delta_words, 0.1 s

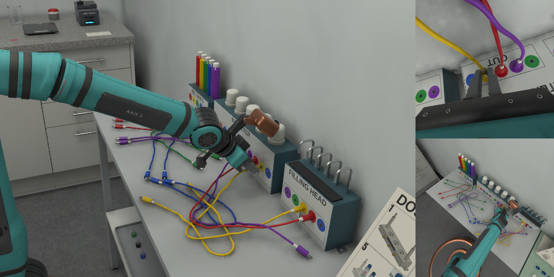R 137 643 1059, 62 71 35, -39 -11 91, 13. Camera 710, 1 46 89, 100 -2 0

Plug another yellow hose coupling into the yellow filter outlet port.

R right 13 down 1 away 6 tipright 1 close 13
